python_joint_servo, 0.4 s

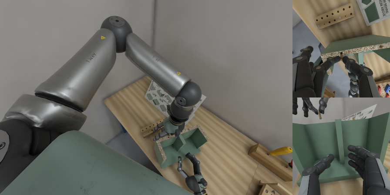R joints 6 49 -96 96 62 24 129, 329 -113 82, 76 65 2, 65 -76 -2, 36, tips 0 -28 145, 23 26 147, 0 26 147, -23 26 146. L joints 104 11 -110 121 -69 3 -41, 367 12 226, -1 1 -100, 50 -86 -1, 3, tips 0 12 145, 23 -78 145, 0 -9 146, -23 -82 144. Torso joints 853. Base. Camera 123 31 775, 58 28 -77, 43 -90 0
right.servo_j([0.103, 0.854, -1.683, 1.673, 1.082, 0.421, 2.247])
right.gripper.move(0.036)
right.move_thumb(0.000, -0.028, 0.145)
right.move_index(0.023, 0.026, 0.147)
right.move_middle(0.000, 0.026, 0.147)
right.move_ring(-0.023, 0.026, 0.146)
left.servo_j([1.809, 0.190, -1.919, 2.112, -1.196, 0.054, -0.724])
left.gripper.move(0.003)
left.move_thumb(0.000, 0.012, 0.145)
left.move_index(0.023, -0.078, 0.145)
left.move_middle(0.000, -0.009, 0.146)
left.move_ring(-0.023, -0.082, 0.144)
torso.move(0.853)
base.move(0.000, 0.000, 0.000)

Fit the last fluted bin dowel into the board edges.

right.move_ring(-0.023, 0.027, 0.147)
left.servo_j([1.802, 0.179, -1.919, 2.117, -1.195, 0.046, -0.709])
left.gripper.move(0.000)
left.move_thumb(0.000, 0.006, 0.142)
left.move_middle(0.000, 0.001, 0.142)
